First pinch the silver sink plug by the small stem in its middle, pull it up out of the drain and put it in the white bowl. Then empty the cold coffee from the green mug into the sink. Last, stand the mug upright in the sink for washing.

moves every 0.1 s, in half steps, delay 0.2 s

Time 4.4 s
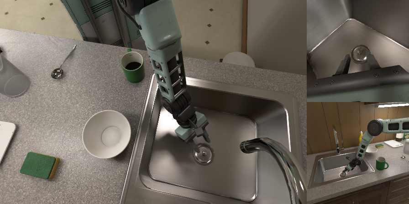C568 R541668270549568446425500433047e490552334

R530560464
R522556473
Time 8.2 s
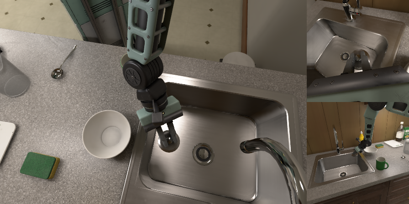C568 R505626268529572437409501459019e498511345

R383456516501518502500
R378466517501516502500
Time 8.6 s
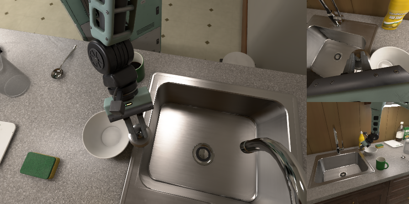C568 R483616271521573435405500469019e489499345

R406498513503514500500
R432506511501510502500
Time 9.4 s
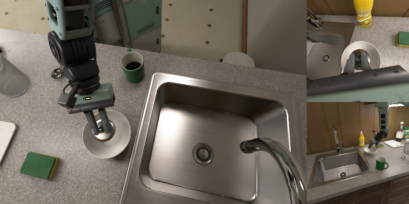C568 R459617273513574434402500481019e478497341

R503558500
R503582500
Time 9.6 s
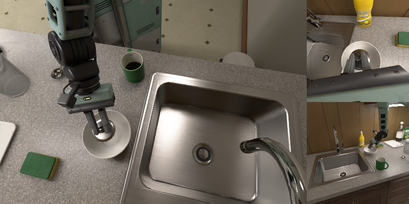C568 R459617273512574434402500481019e478497341

R501580502
R500564503
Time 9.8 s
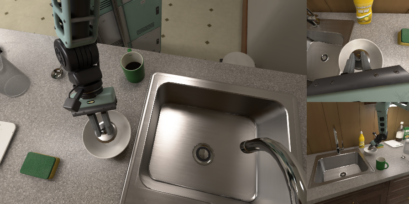C568 R460624273513574434402500481019e480502339

R500544503
R500524503
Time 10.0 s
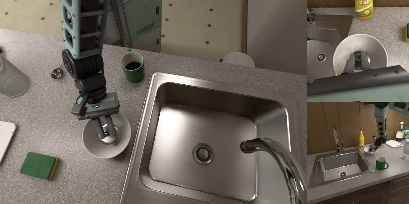C568 R460632273513574434402500481019e481509336

R501514504500500500523
hold
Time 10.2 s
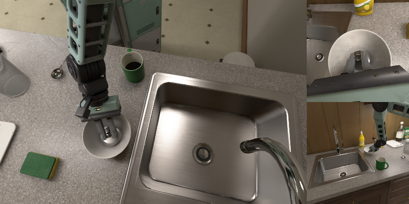C568 R460636273513574434402500481019e482514334

hold
R501498502
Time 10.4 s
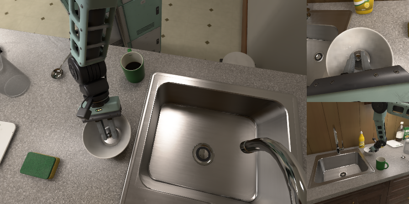C568 R460637273512574434402500481019e482516334

hold
hold
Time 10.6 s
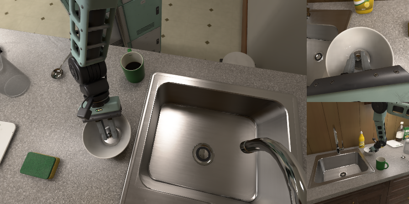C568 R460637273512574434402500481021e482516334

hold
hold
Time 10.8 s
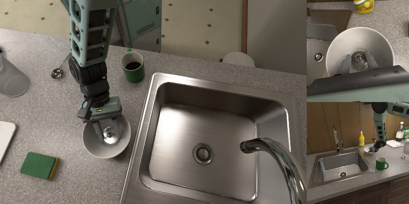C568 R460637273513574434402500481042e482516334

R500492503
R500482503e500486500
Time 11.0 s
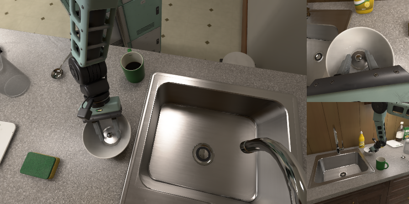C568 R460637273513575434402500481042e482516334

R500464503e500468500
R500448503e500452500
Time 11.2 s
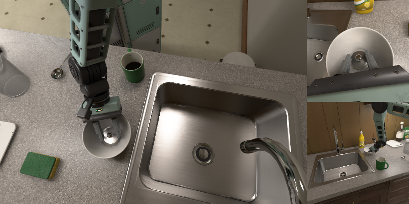C568 R460637273513575434402500481042e482516334

R500438503e498442501
R500438503e498440501
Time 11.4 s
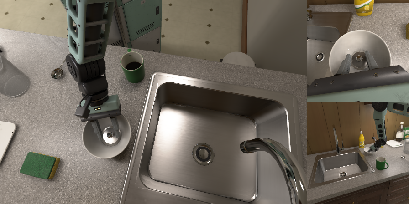C568 R460633273513574434402500481042e482514334

R500440503e498444501
R500448503e500452500
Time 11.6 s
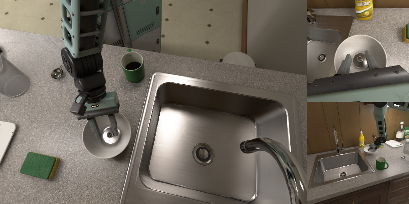C568 R460627273513574434402500481042e482508334

R500450503e500454500
R501456502e500458497
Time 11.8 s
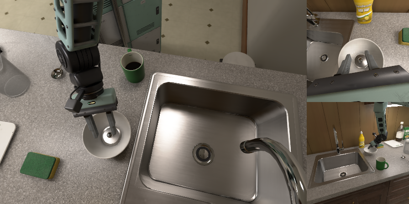C568 R460622273513574434402500481042e482502334

R501466502e502468496
R500482503
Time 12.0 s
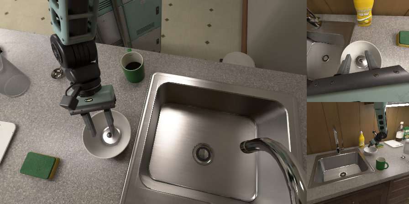C568 R460617273513574434402500481042e482498334

hold
hold
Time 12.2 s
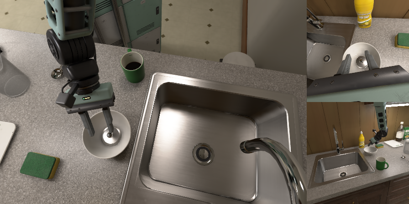C568 R460614273513575434402500481042e482494334

hold
hold
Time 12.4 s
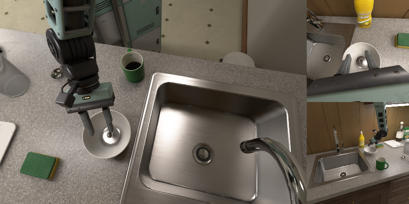C568 R460614273513575435402500481042e482494334

hold
R510494528495490497509
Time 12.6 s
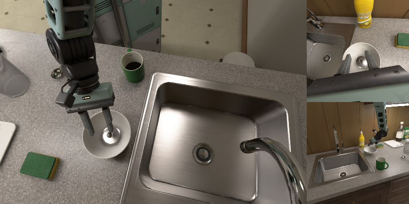C568 R460614273513575434402500481042e482494334

R519492556489478496529
R528492590485468494500
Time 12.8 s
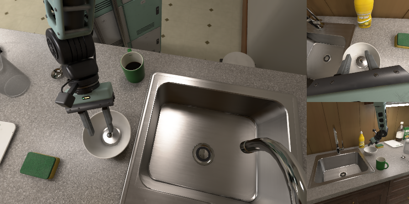C568 R460614273513574434402500481042e482494334

R534492608485464494540
R537494621485466494520
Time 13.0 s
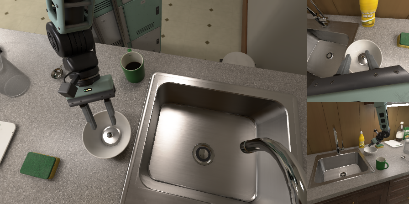C568 R462614279520571433404501473059e483494334

R537494624485470494526
R534498626488474494500
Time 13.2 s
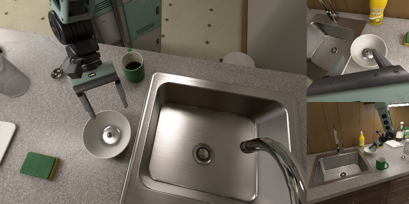C568 R465613290529568432408501461091e484496334

R529498627491478495500e525558503
R523502629492482496500e521568501
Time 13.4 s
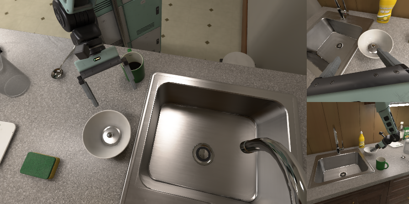C568 R469613302536564432412500453110e486499334

R518506626493486495500e489562483
R512510615495490497500e458558469
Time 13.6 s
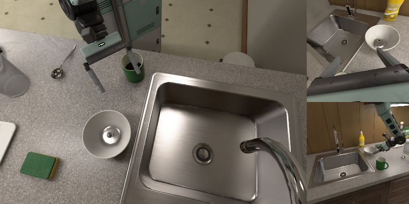C568 R471613314542561433415500447110e489504334

R510512597496492498500e439552464
R511512568e453544476
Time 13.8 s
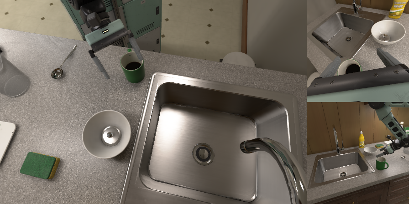C568 R473614328546559434418500443110e487513332

R509512544e464532483
R507508522
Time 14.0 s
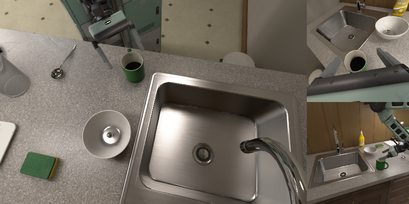C568 R474615334547559434419499442110e484515330

hold
hold
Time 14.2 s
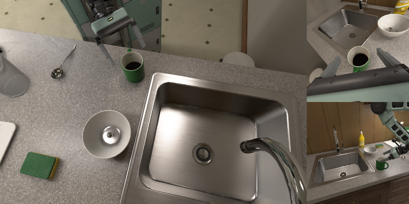C568 R475616338547558434419499441110e479520328

hold
hold
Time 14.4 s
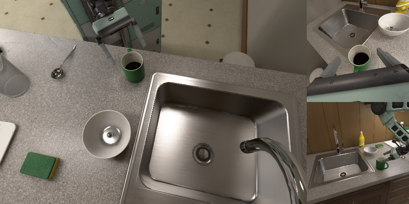C568 R475616338547559434419499441110e480520328

R503524495503502500500e473504488
R506550488505504503500e444510478
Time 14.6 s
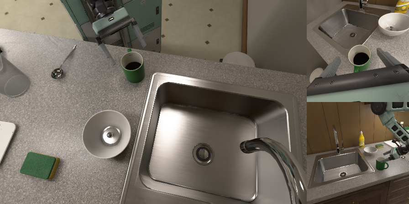C568 R475616338547559434419499441110e479520328

R509564483507506505500
R511560481505504503500e463522489
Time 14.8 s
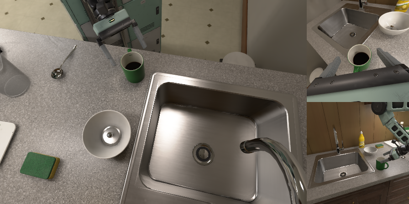C568 R475619337547559435419500442110e478520328

R512544486504502502500e478518495
R505528491e489510496
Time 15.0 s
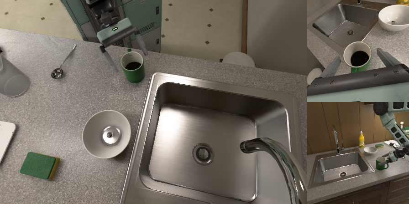C568 R476626335544562435418499443110e472522326

R503512498e501508502
R501504502
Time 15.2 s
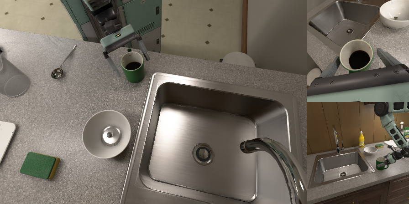C568 R477630333544562435417500444110e470524325

hold
hold
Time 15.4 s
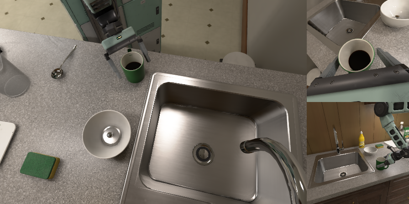C568 R478631333544563435417500444110e470525325

hold
R500498503500500500460
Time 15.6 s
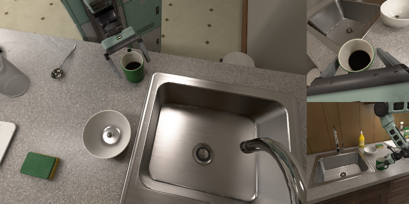C568 R478631333544563435417500444110e470525325

R500498503500500500460
R500498503500500500460
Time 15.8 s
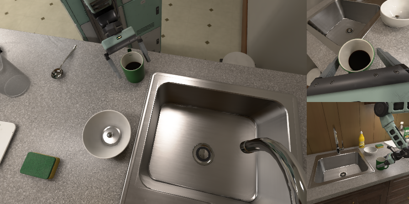C568 R478631333544563435417500444110e470525325

hold
R501498502500500500460
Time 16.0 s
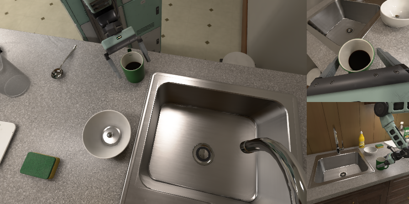C568 R478631333544563436417500444095e470525325

R501498502500500500490
R501490502500500500490
